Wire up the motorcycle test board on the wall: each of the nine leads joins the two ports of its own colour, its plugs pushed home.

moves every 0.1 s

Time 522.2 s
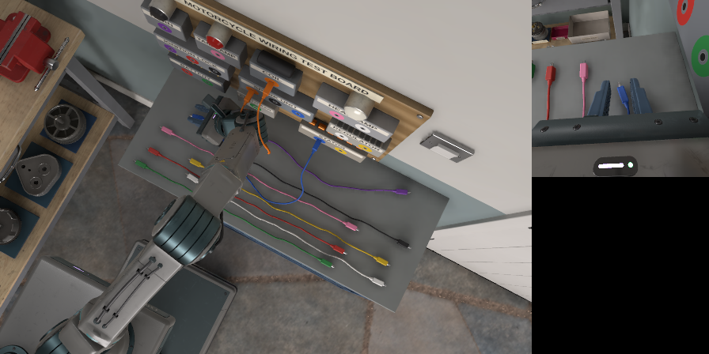C581 R455824346435567536548500588027e467726265

R501520501
R501517500
R500512499
R500506499
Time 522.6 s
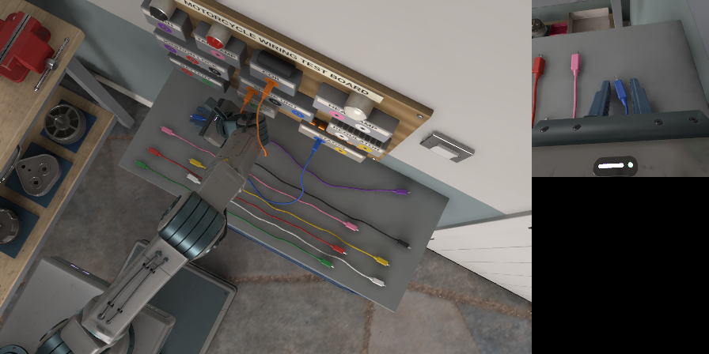C581 R455831346434567535548501588027e469730267

hold
hold
R500500500500499499473
hold
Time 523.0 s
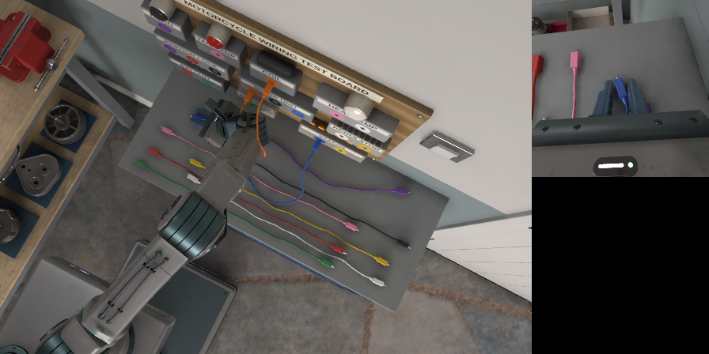C581 R455831346435567535547500588011e469731267

R500500500500500500500
hold
R500500500
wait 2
R500493500
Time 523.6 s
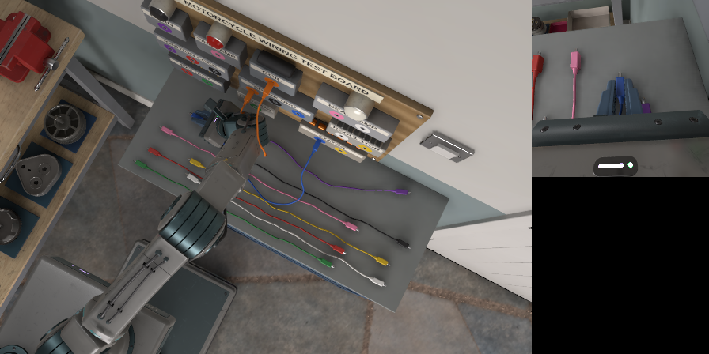C581 R455831346435567535548500588011e469731267

R498484497500501500500e500487492
R492476485501504500500
R486472472501508500500
R481469464500512500500
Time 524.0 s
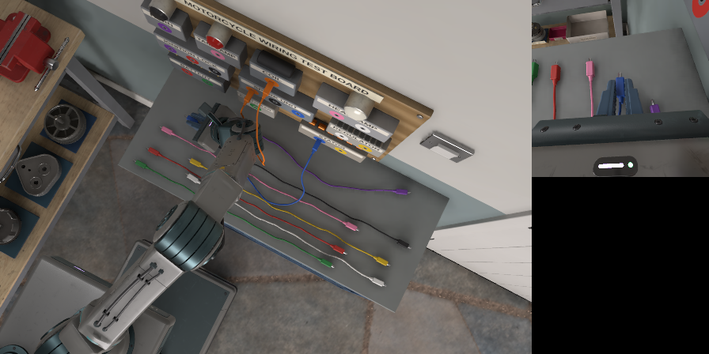C581 R452823340437567540553499585011e468720260

R479469461500516500500
R482469459500518501500e489453452
R488469458500519501500e486457450
R500469458499519501500e481461451
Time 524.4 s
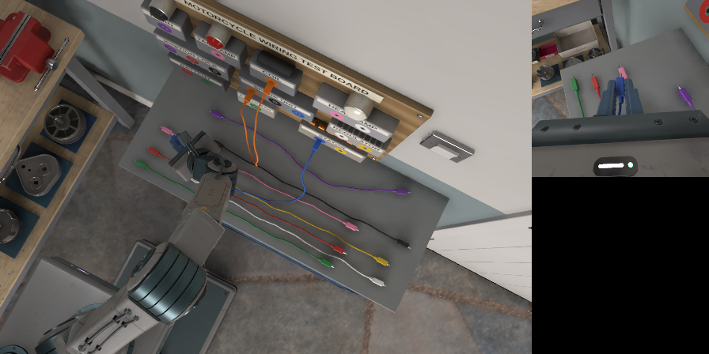C581 R446810323449567554573499569011e463700241

R513469460499519500500e476464455
R527471465500519500500
R536473469501519500500
R541475471500519501500
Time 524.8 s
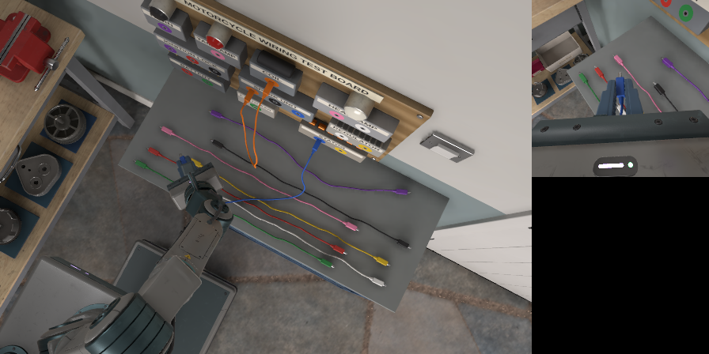C581 R453799309464567565587500549011e453686224

R542476472500519501500
R542476472500519500500
R543476472500519500500
R543475473500520500500
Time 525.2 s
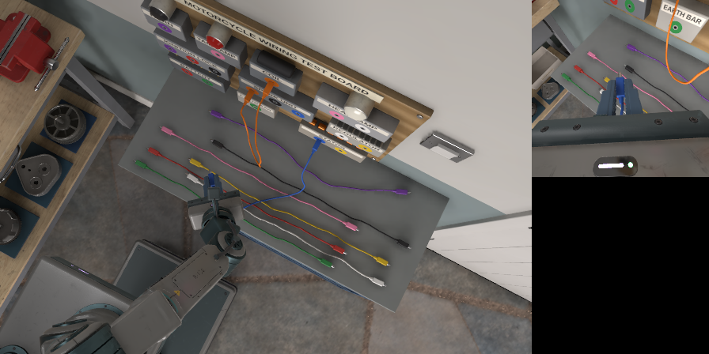C581 R473787296485567573598500520011e442680215

R545476477500520500500
R547478489500519500500
R548481504500519500500
R544488524500520499500
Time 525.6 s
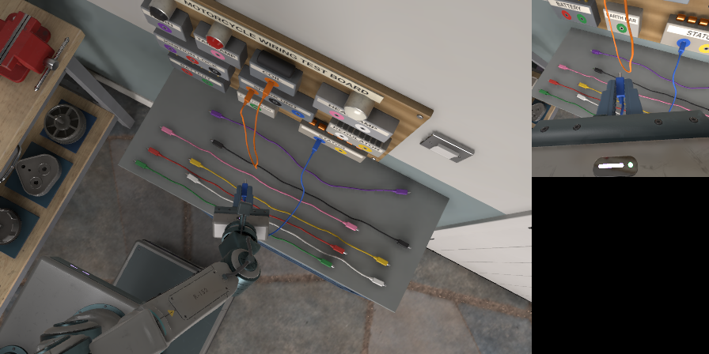C581 R490779290503567574600501495011e437678213

R537494538500520499500e515507511
R531498547499520499500e519509515
R529500549499519500500
R526501549500515500500
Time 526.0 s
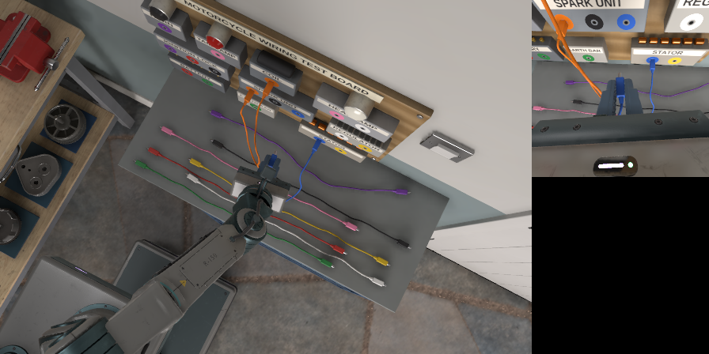C581 R507776309527567569593500464011e444681219

R523501546500511499500
R517500534500506499500
R511499523
R505499511500501500500
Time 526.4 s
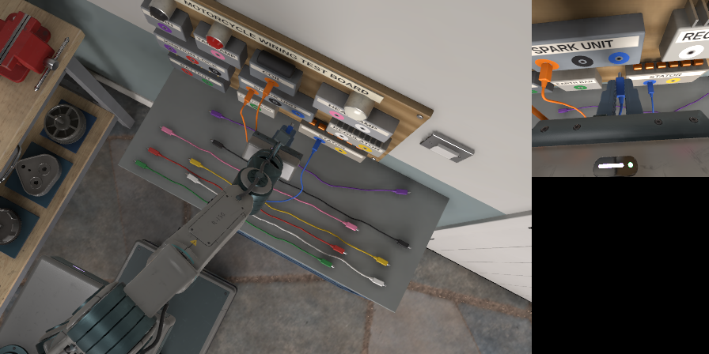C581 R514776322534567566589500454011e449686230

hold
hold
hold
hold
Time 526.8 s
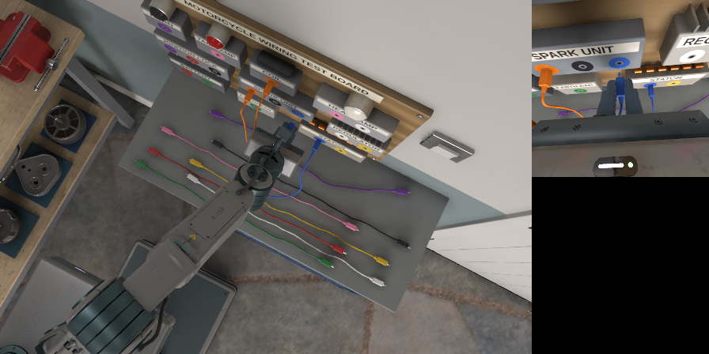C581 R515776324535567566588500453011e448686231

hold
hold
hold
hold
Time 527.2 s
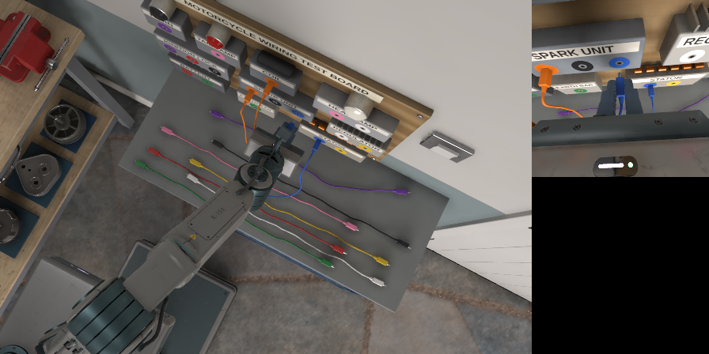C581 R515776324535567566589500454011e448686231

hold
hold
hold
hold
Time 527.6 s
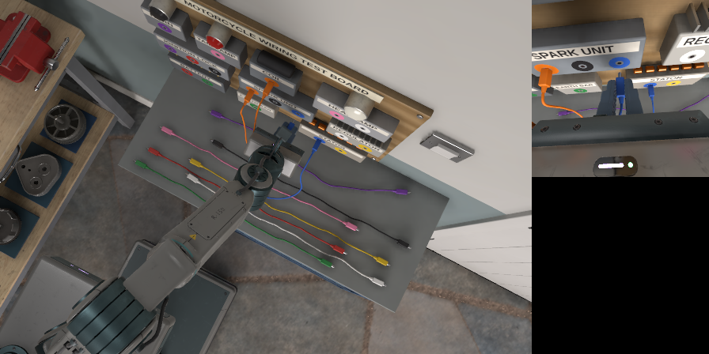C581 R515776324535567566589500454011e448686231

R503499505
R506499509
R506499511
R504500509
